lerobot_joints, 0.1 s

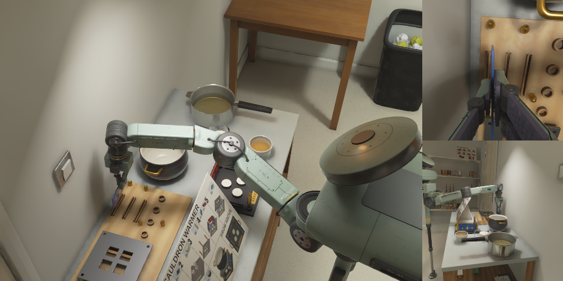R joints 17 109 -96 50 -73 93 107, 899 109 135, 8 2 -100, -96 -28 -9, 2. Torso joints 609. Base. Camera 46 905 1506, 36 -59 -72, -86 -51 -1
{"j1.pos": 16.6, "j2.pos": 109.0, "j3.pos": -96.3, "j4.pos": 49.9, "j5.pos": -73.2, "j6.pos": 93.0, "j7.pos": 106.8, "grip.pos": 2, "t1.pos": 609.3, "forward.pos": 0.0, "left.pos": 0.0, "turn_left.pos": 0.0}

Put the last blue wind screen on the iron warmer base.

{"j1.pos": 23.8, "j2.pos": 111.7, "j3.pos": -92.8, "j4.pos": 60.0, "j5.pos": -70.8, "j6.pos": 94.1, "j7.pos": 102.0, "grip.pos": 0, "t1.pos": 609.2, "forward.pos": -0.1, "left.pos": -0.2, "turn_left.pos": 0.0}
